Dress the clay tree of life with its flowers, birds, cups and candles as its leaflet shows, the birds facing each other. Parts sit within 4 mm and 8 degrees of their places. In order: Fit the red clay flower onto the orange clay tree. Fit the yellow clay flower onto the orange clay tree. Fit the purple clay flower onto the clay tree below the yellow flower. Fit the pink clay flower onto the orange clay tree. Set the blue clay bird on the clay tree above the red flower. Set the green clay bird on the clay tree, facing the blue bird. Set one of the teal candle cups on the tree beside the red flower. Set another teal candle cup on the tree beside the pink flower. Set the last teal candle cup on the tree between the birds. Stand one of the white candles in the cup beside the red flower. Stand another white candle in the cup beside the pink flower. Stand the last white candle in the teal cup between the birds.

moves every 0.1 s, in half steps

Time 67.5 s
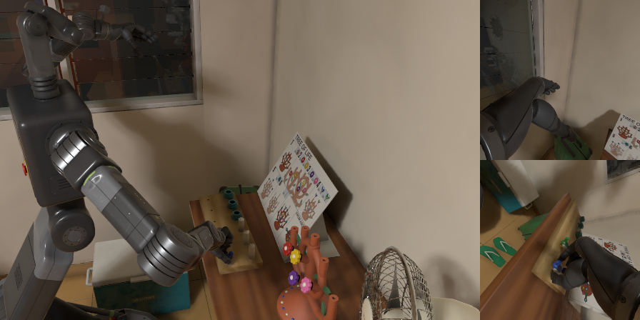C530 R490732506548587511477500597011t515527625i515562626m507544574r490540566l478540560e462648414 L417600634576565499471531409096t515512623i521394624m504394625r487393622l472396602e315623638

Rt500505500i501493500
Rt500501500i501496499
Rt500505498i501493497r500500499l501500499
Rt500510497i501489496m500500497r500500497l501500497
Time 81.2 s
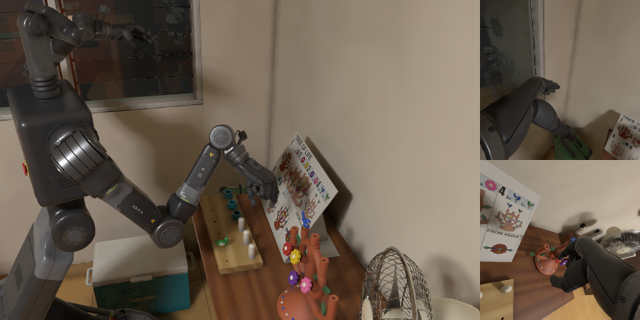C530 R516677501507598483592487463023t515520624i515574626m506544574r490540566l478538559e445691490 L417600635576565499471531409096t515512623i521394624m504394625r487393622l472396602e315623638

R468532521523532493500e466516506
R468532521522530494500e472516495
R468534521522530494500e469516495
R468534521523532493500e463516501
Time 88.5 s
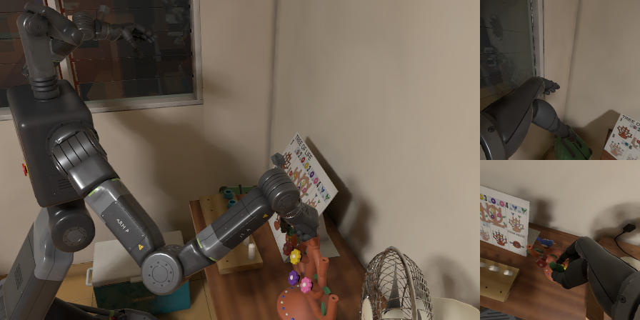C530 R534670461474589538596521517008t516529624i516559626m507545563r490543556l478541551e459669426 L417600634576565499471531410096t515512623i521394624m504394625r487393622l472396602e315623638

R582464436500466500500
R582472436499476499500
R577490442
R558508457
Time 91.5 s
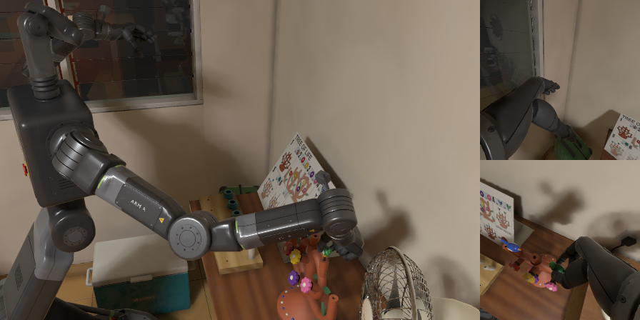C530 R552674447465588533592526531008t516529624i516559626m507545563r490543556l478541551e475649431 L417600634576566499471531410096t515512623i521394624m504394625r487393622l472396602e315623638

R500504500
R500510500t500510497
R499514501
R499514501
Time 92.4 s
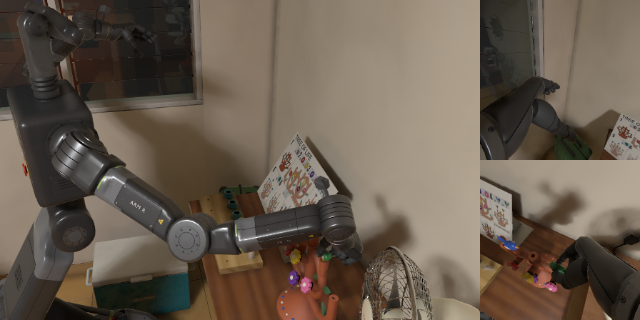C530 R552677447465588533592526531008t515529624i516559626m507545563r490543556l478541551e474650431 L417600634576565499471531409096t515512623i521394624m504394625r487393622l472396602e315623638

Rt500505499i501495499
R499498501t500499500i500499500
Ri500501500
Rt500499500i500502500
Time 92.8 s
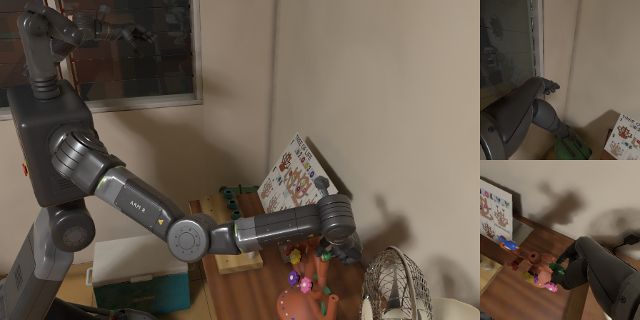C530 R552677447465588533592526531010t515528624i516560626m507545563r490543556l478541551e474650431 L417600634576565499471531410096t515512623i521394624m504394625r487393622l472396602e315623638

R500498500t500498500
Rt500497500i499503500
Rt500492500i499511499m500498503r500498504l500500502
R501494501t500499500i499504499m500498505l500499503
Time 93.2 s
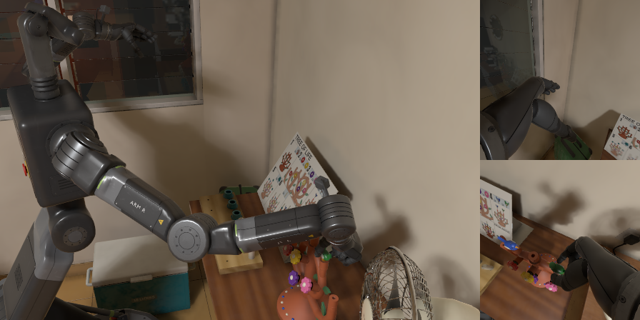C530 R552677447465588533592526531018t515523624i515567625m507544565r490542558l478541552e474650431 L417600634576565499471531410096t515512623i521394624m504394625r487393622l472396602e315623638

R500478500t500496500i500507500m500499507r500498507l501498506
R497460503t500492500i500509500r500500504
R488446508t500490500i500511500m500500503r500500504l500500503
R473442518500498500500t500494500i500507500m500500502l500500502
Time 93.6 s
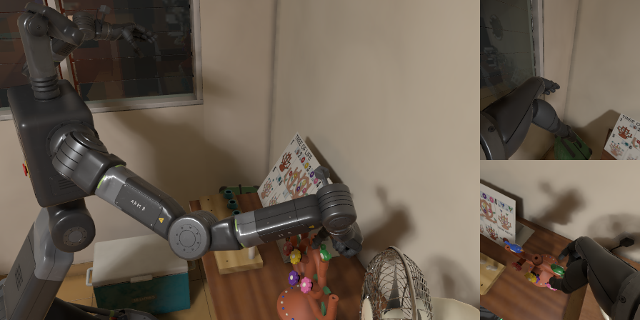C530 R551669448465588533592526531030t515515624i515577625m507543571r490541563l478540557e475648431 L417600634576566499471531410096t515512623i521394624m504394625r487393622l472396602e315623638

R449448539500492497500m500500504r500500502l500500502
R425460561501486492500e462542469
R414476578501478486500r500499501e453548464
R412486588501472483500r500499501e454538463
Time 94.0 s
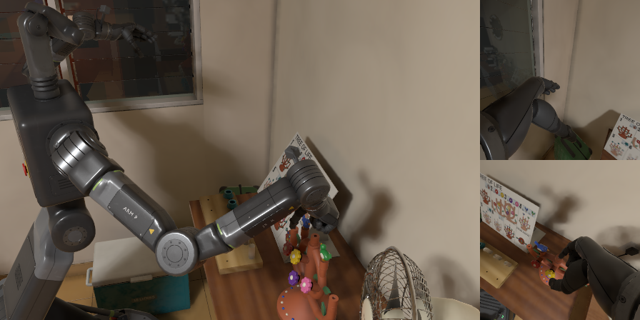C530 R537662460468590529590519540032t515514624i515579626m507543574r490541565l478539559e468655425 L417600634576566499471531410096t515512623i521394624m504394625r487393622l472396602e315623638

R421500594500466482500e462530472
R429508595501464480500
R440512593501464480500
R446516590501464477500
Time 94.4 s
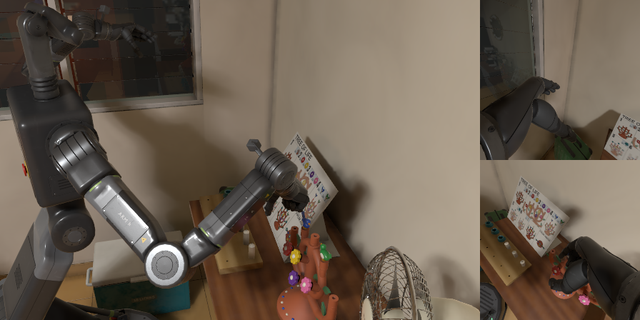C530 R523664478475595521579507560032t515514624i515579626m507543574r490540565l478539559e462662422 L417600634576565499471531409096t515512623i521394624m504394625r487393622l472396602e315623638

R452518585500464479500
R457520581500464479500
R460520578500464479500
R464522577501464477500
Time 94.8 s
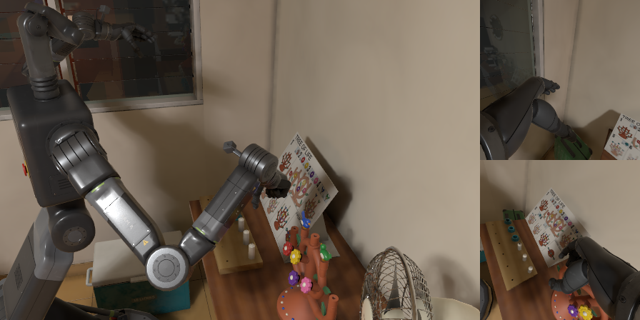C530 R516668492484597516565498576032t515514624i515579626m507543574r490540565l478539559e460668426 L417600634576565499471531409096t515512623i521394624m504394625r487393622l472396602e315623638

R467522577501464477500
R470524575500464479500
R471524573500464479500
R473526572500466479500
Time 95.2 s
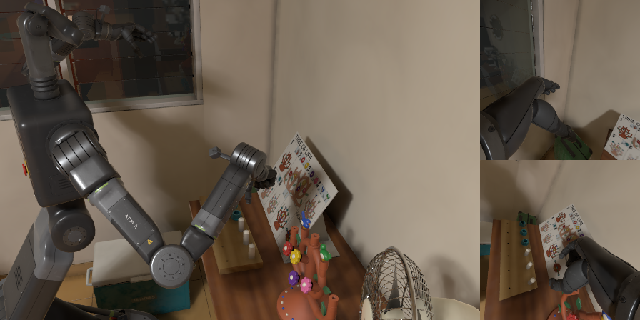C530 R509673508497599514540489591032t515514624i515579626m507543574r490540565l478539559e460672432 L417600634576565499471531409096t515512623i521394624m504394625r487393622l472396602e315623638

R473526572501466477500
R474528571501466477500e500524540
R476528572500464479500
R477530574500464479500
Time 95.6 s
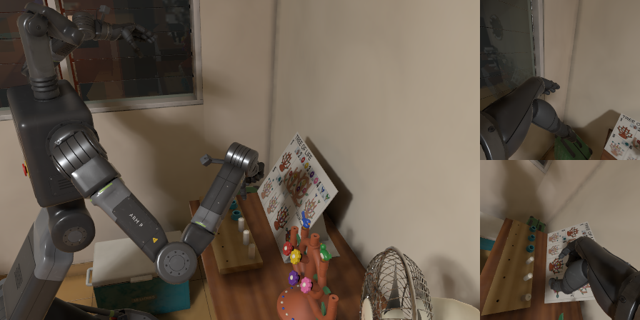C530 R505679521507599514518485597032t515514624i515579626m507543574r490540565l478539559e461677439 L417600634576565499471531409096t515512623i521394624m504394625r487393622l472396602e315623638

R479530572501466477500
R480532571501466477500
R481532573501464477500
R481534575500464479500
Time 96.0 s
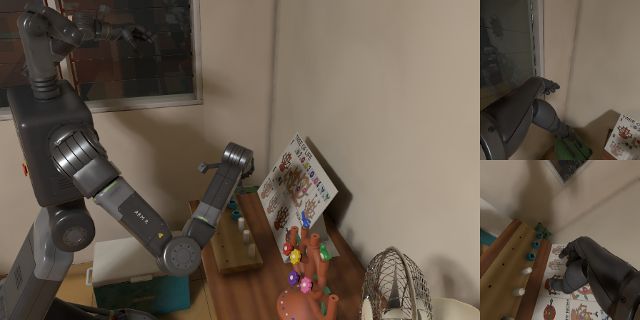C530 R500686538520596518488484598032t515514624i515579626m507543574r490540565l478539559e462679447 L417600634576565499471531409096t515512623i521394624m504394625r487393622l472396602e315623638

R481536575499464477500
R481538578500466476500
R482540580501466477500
R482542582500466479500
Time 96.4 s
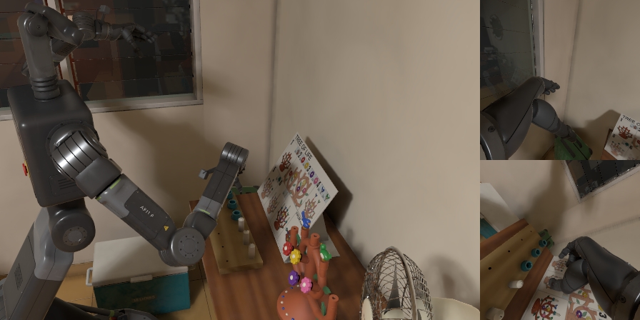C530 R497692552529593523466488593032t515514624i515579626m507543574r490540565l478539559e462681457 L417600635576565499471531409096t515512623i521394624m504394625r487393622l472396602e315623638

R483546590500464479500
R483550592500464479500e495506573
R483556595500466479500
R483558598501470480500
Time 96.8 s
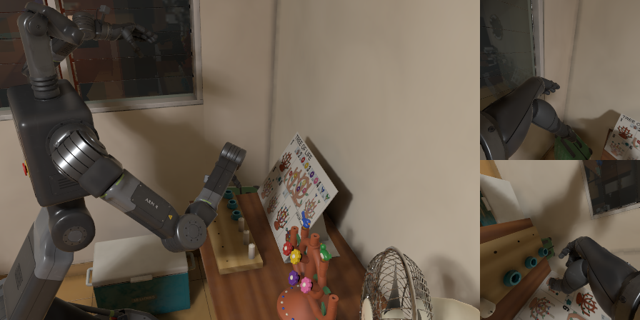C530 R493704573536588531441496580032t515514624i515579626m507543574r490540565l478539559e462682472 L417600635576565499471531409096t515512623i521394624m504394625r487393622l472396602e315623638

R484560600502476485500
R484564594502484490500
R486566584500492494500
R486566569
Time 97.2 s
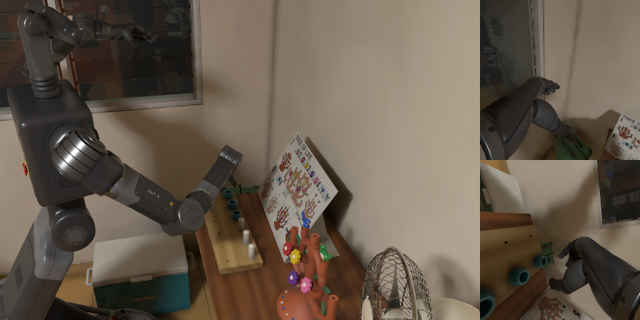C530 R490717592538586535433500574032t515514624i515579626m507543574r490540565l478539559e459681488 L417600635576566499471531409096t515512623i521394624m504394625r487393622l472396602e315622638

R492554542
R495544518
R500524503
hold
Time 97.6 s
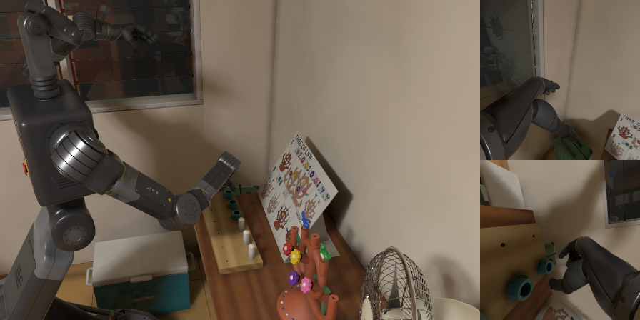C530 R489725596539585535433500574032t515514624i515579626m507543574r490540565l478539559e456681494 L417600635576565499471531409096t515512623i521394624m504394625r487393622l472396602e314622638

hold
hold
hold
hold
hold
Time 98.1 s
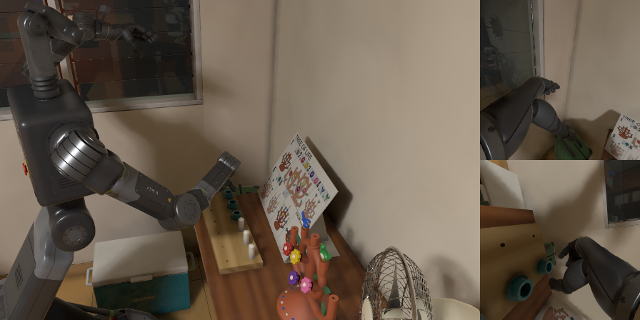C530 R489725596539585535433500574032t515514624i515579626m507543574r490540565l478539559e456681494 L417600635576565499471531409096t515512623i521394624m504394625r487393622l472396602e315622638

R500498494
hold
hold
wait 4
R500518497501500499500t500505500i500495500
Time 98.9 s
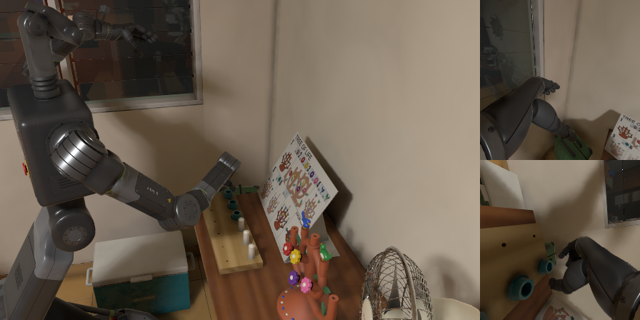C530 R489725596539585535433500574032t515514624i515579626m507543574r490540565l478539559e456681494 L417600635576565499471531409096t515512623i521394624m504394625r487393622l472396602e315622638

R500536497
R500542497t500505500i500494500
R500526500t500504500i500494500
Rt500504500i500494500
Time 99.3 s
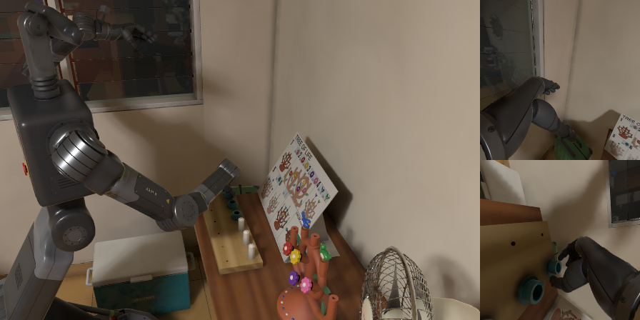C530 R489732596539585535433500574023t515520624i515572626m507543574r490540565l478539559e455682495 L417600635576565499471531409096t515512623i521394624m504394625r487393622l472396602e315622638

R500504497t500504500i500494500
Rt500504500i500494500
Rt500504500i500494500
Rt500501500i500499500
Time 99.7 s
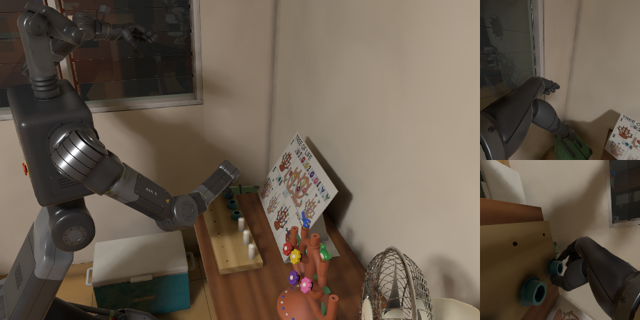C530 R489732596539585535433500574017t515523624i515567626m507543574r490540565l478539559e455682495 L417600635576565499471531409096t515512623i521394624m504394625r487393622l472396602e314622638

Rt500504499i501494498m500500499
Rt500508498i501490497m500500497r500500497l501500498
hold
Rt500509498i501490498m500500497l501500497
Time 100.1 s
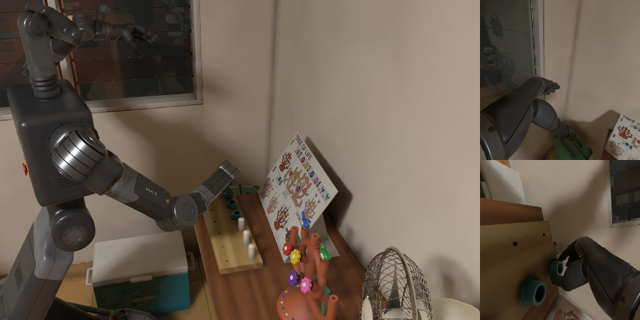C530 R489732596539585535433500574015t515524624i515565625m507543573r490540564l479539558e455682495 L417600635576565499471531409096t515512623i521394624m504394625r487393622l472396602e314622638

Rm500500497r500500497
Rm500500497l500500498
R500488497m500500497r500500497l500500498
R500470497
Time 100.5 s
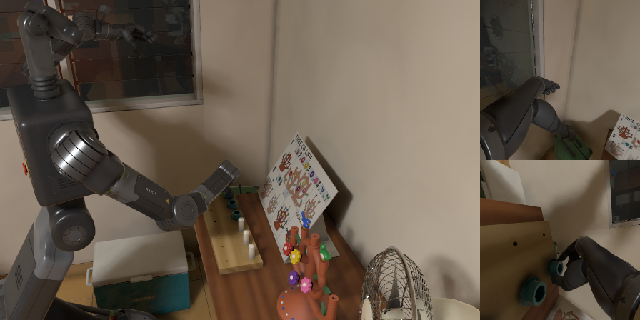C530 R489732596539585535433500574015t515524624i515565626m507543569r491540560l479540555e455682494 L417600635576565499471531409096t515512623i521394624m504394625r487393622l472396602e314622638

R502450496m500500497r500500497l500501498
R505438490
R513430472500504500500m500500497r499501498l500501498
R526424448500508500500
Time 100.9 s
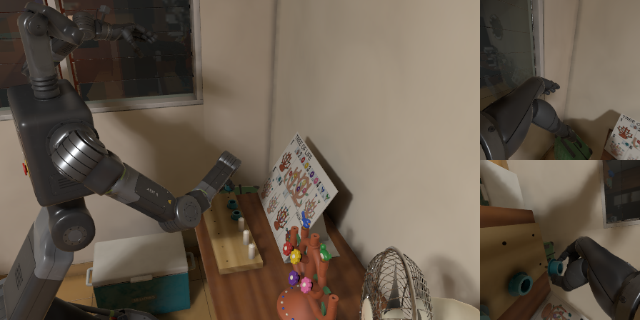C530 R490721594539585535433500575015t515524624i515565626m507544565r490540558l479541553e458681491 L417600635576565499471531409096t515512623i521394624m504394625r487393622l472396602e314622638

R536424423500514500500m500501498l500501498
R542432409500520500500r500501499
R546440404501526501500
R547446402501530501500
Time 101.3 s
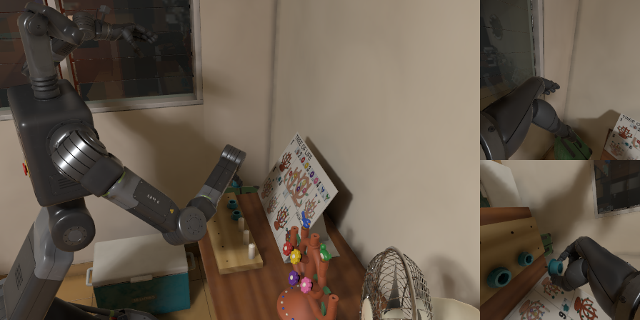C530 R499707577544585530444500583016t515524624i515565626m507544564r490542557l478541551e462681476 L417600634576565499471531409096t515512623i521394624m504394625r487393622l472396602e315622638

R549448401500532500500t501509498m500501499r500502499
R547450402499532501500e504498435
R549450398499534501500
R549454398499534501500
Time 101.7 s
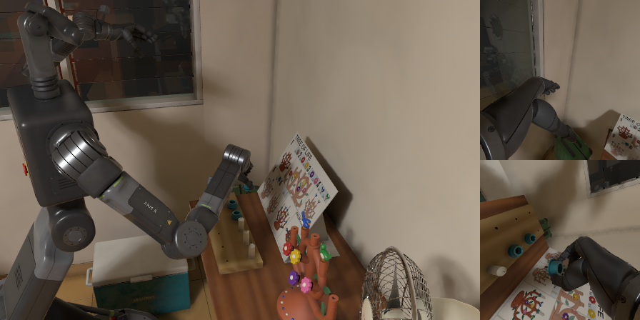C530 R507698560548585521460499592016t515524624i515565626m507545563r490543556l478542551e463681462 L417600635576565499471531409096t515512623i521394624m504394625r487393622l472396602e315623638

R550454397499536499500
R550458400500534500500
R550460400500534500500
R552460398500532500500
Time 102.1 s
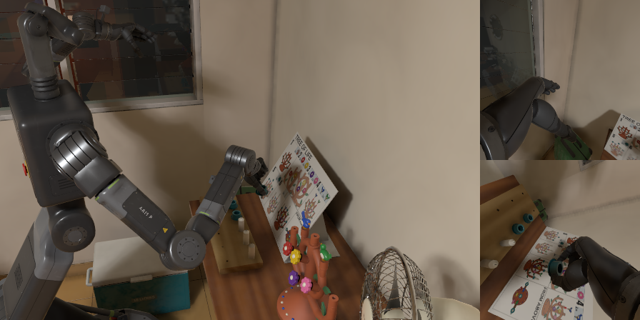C530 R517690539552585509483500599016t515524624i515565626m507545563r490543556l478542551e464678450 L417600634576565499471531409096t515512623i521394624m504394625r487393622l472396602e315623638

R550460397500530500500e497480449
R552462396499528501500
R552466396499526501500
R553470394499524499500
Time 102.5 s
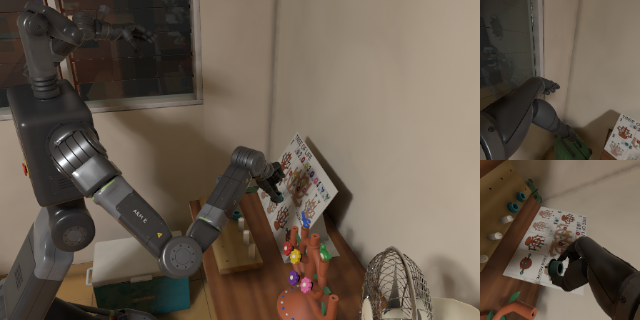C530 R529682516552585497506500600016t515524624i515565626m507545563r490543556l478542551e463673439 L417600634576565499471531409096t515512623i521394624m504394625r487393622l472396602e315623638

R550480397499516499500
R545496406500508500500
R536514426
R521528457
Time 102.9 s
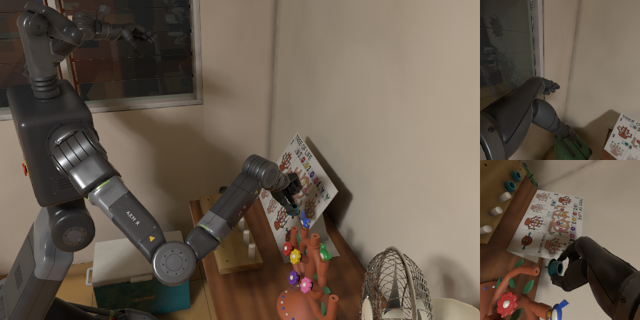C530 R538680498552585493514499599016t515524624i515565626m507545563r490543556l478542551e461669429 L417600634576565499471531410096t515512623i521394624m504394625r487393622l472396602e315623638

R508528485
R503516497
R500504500
hold
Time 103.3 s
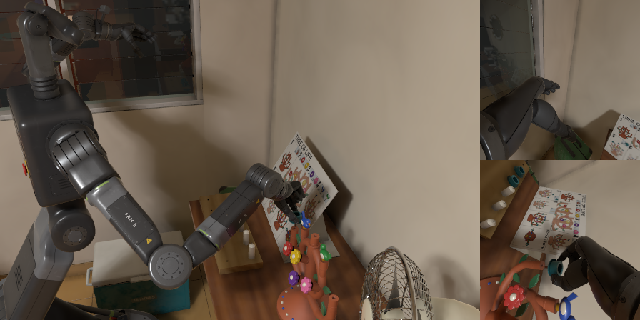C530 R539684496552585493513500599016t515524624i515565626m507545563r490543556l478542551e460670428 L417600634576565499471531409096t515512623i521394624m504394625r487393622l472396602e315623638

hold
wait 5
R500500503
hold
hold
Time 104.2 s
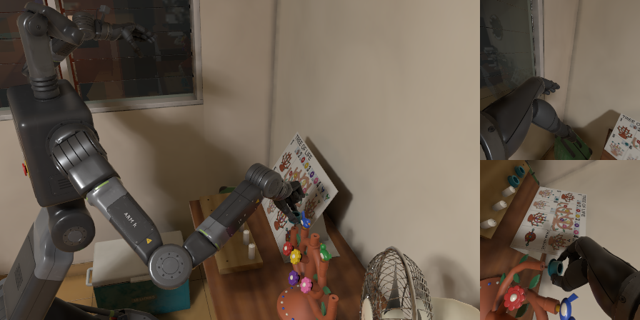C530 R539684496552585493513500599016t515524624i515565626m507545563r490543556l478542551e460670428 L417600634576565499471531409096t515512623i521394624m504394625r487393622l472396602e315623638

hold
R501502501500500506500
R503508503499500508500
R503514503499500508500
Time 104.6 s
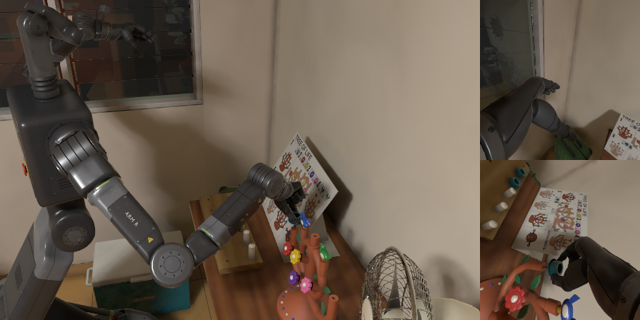C530 R539686496549587493514500599016t515524624i515565626m507545563r490543556l478542551e461670429 L417600634576565499471531409096t515512623i521394624m504394625r487393622l472396602e315623638

R501516501
R500510500
hold
hold
R500504500
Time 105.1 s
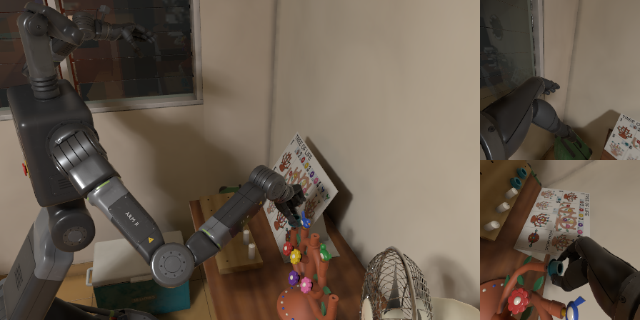C530 R539688496548588493514501599016t515524624i515565626m507545563r490543556l478542551e461670429 L417600634576565499471531409096t515512623i521394624m504394625r487393622l472396602e315623638

R500510500e496510504
R500514500t502508499
R500514500
R500512500
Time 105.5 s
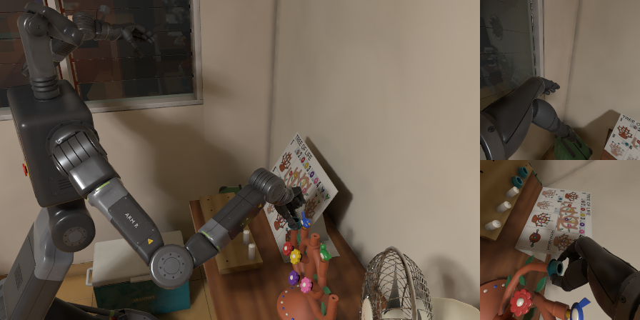C530 R539690496548587493514501599017t516523624i515564626m507545563r490543556l478542551e460672430 L417600634576565499471531409096t515512623i521394624m504394625r487393622l472396602e315623638

R500510500
Rt500510498
hold
hold
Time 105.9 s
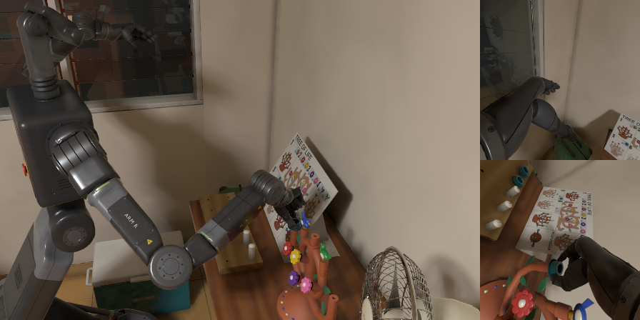C530 R539691497548587493514501599017t515523624i515564626m507545563r490543556l478542551e459672430 L417600634576565499471531409096t515512623i521394624m504394625r487393622l472396602e315623638

Rt501507499i501494498
R500500500t500502500i500498500
R500498500t500499500i500501500
Rt500499500i500501500
Rt501498500i500502500
Rt501498500i500502500
Rt501495500i500507500m500499502r500499501l500499501
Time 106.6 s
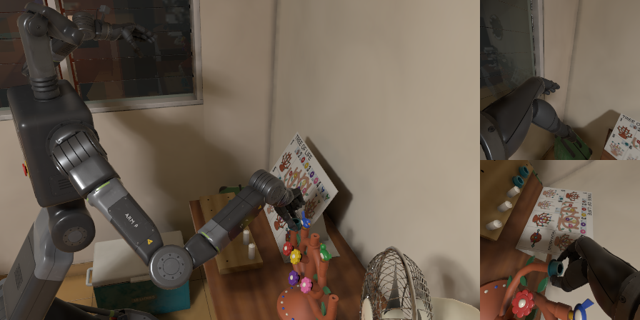C530 R539691497548588493514501599021t515521625i515567626m507545563r490543556l478542551e459672430 L417600634576565499471531409096t515512623i521394624m504394625r487393622l472396602e315623638

R501496499t500499500i500504500m500499505r500499502
R501482499t500494500i500508500m499499506r500498506l500499504
R500464503t500494500i500508500m499500506r500499504
R490452519t500496500m500500506r500499507l501499506
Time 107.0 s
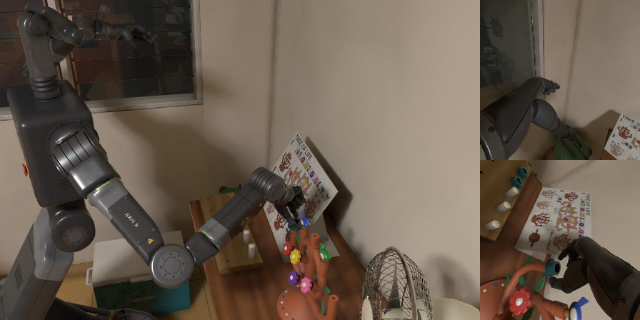C530 R539688497548588493514501599030t515515625i515576626m506544569r490541561l478540554e461671430 L417600634576565499471531409096t515512623i521394624m504394625r487393622l472396602e315623638

R478454541500496500500t500499500m500499505r500499505
R463474567498490504500t500501500r500499503l501499504
R455498585497484505500r500500502l500500502
R450518598495478510500l500500501
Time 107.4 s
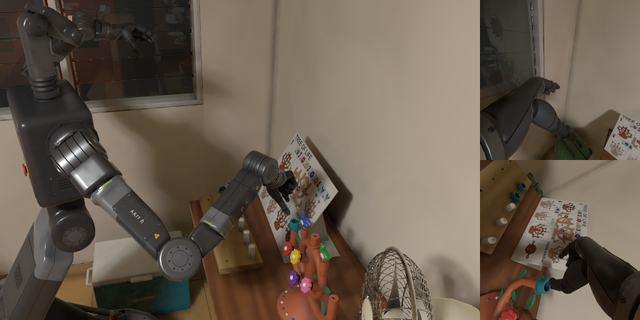C530 R534682506547588494509502600032t515514625i515579626m506543574r490540565l479539559e464670436 L417600634576565499471531409096t515512623i521394624m504394625r487393622l472396602e315623638

R450528598495476510500
R450532595494472511500
R450536592495470510500
R450536592495468512500e508516570
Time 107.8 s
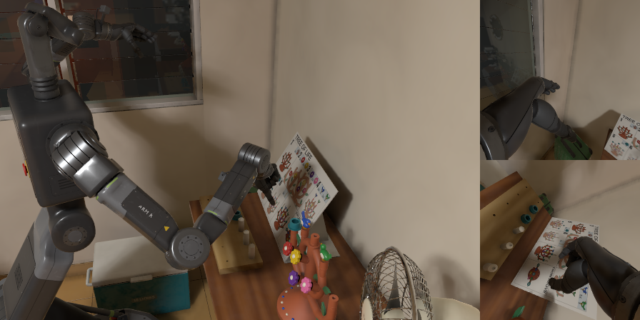C530 R522689527541591499489506599032t515515625i515579626m506543574r490541566l479539559e467673447 L417600634576565499471531409096t515512623i521394624m504394625r487393622l472396602e315623638

R450538592495468512500
R452538591495468512500
R452542591495468512500
R453542589495470512500
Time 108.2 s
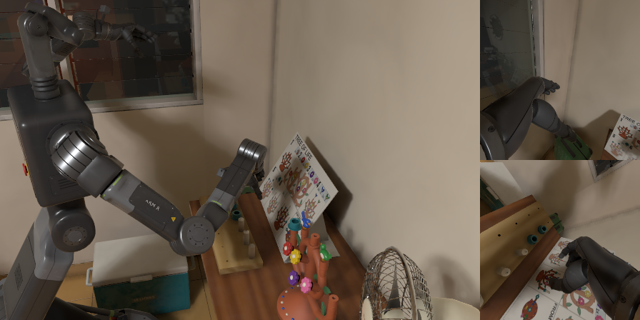C530 R512697546533594503467508594032t515515625i515579626m506543574r490541566l479539559e469675462 L417600635576565499471531409096t515512623i521394624m504394625r487393622l472396602e315623638

R452544588494470511500
R452546588495472510500i500499500
R454548586497474508500
R455554582497478508500
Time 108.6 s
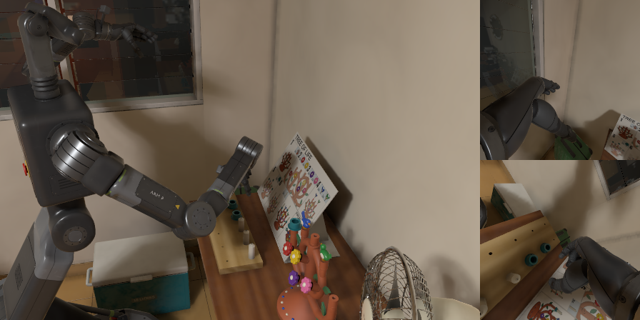C530 R502707564525597505449509585031t515515625i515579626m506543574r490541566l479539559e468675478 L417600635576565499471531409096t515512623i521394624m504394625r487393622l472396602e315623638

R457558578498482507500
R465562566498490504500
R471560549
R483552526
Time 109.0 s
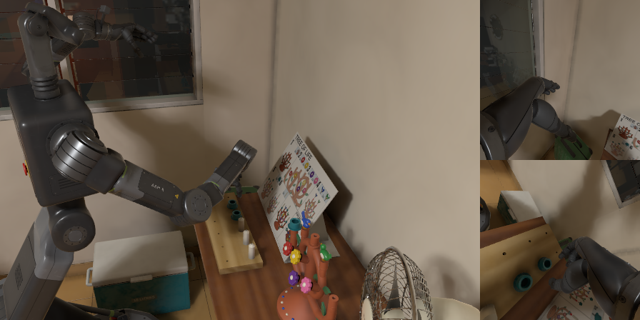C530 R495719578521598505441509581031t515515625i515579626m506543574r490541566l479539559e464675491 L417600635576565499471531409096t515512623i521394624m504394625r487393622l472396602e314622638

R491540511
R499522501
hold
hold
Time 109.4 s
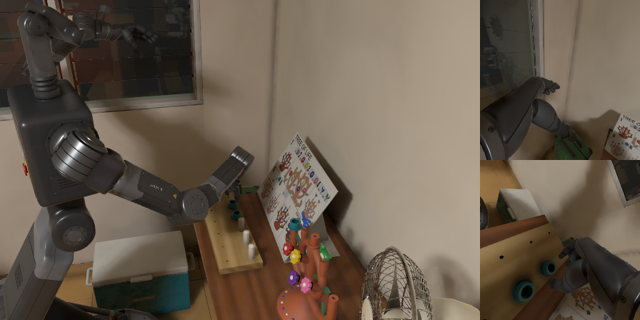C530 R493725580522598505442509581031t515515625i515579626m506543574r490541566l479539559e462676493 L417600635576566499471531409096t515512623i521394624m504394625r487393622l472396602e314622638

hold
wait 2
R502498496
hold
hold
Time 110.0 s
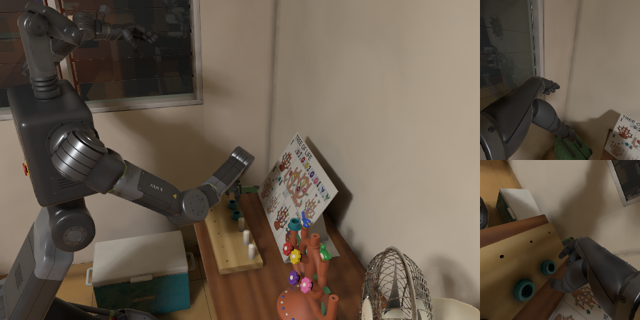C530 R494725579522598505442509581031t515515625i515579626m506543574r490541566l479539559e462676493 L417600635576565499471531409096t515512623i521394624m504394625r487393622l472396602e314622638

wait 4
R497518497t500505500i500494500
R497536497
R497540497t500505500i500493500
R499526499t500505500i500493500
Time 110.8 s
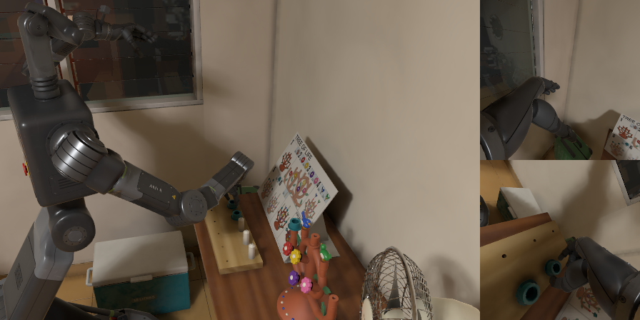C530 R493730579522598505442509581024t515519625i515573626m506543574r490541566l479539559e461677493 L417600635576565499471531409096t515512623i521394624m504394625r487393622l472396602e314622638

R499512499t500504500i500493500
R500504497t500505500i500493500
Rt500505500i501492500
Rt500505500i500497500
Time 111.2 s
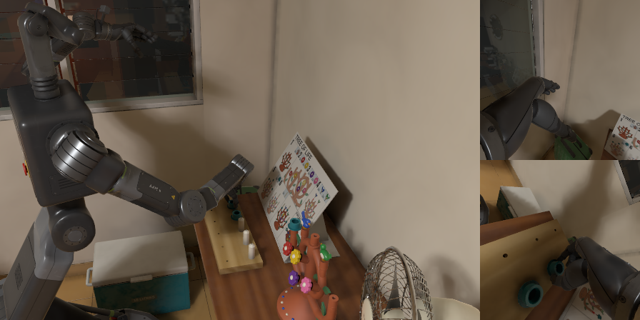C530 R493732579522598505442509581016t515523625i515566626m506543574r490541566l479539559e461678493 L417600635576565499471531409096t515512623i521394624m504394625r487393622l472396602e314622638

Rt500504499i501494498
R500500497t500508498i501490497m500500498r500500497l500500498
Rt500509498i501488497m500500497l501500497
Rm500500497r500500497
